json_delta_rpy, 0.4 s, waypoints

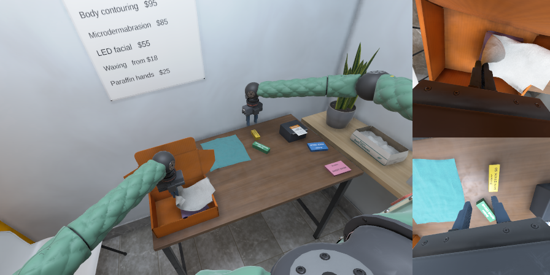R 924 -194 142, 0 0 -100, 4 -100 0, 42. L 656 370 123, 0 0 -100, -9 -100 0, 3. Base. Camera 100 354 856, 74 -22 -64, -38 -92 -12

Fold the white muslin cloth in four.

{"right": {"position": {"x": 0.0, "y": -0.1, "z": 0.0}, "rotation": {"roll": 0.1, "pitch": 0.0, "yaw": 0.0}}, "left": {"position": {"x": -2.2, "y": 25.9, "z": -8.8}, "rotation": {"roll": 0.1, "pitch": 0.0, "yaw": 0.0}, "grip": 0.00}, "base": {"forward": 0.0, "left": 0.1, "turn_left": 0.0}}
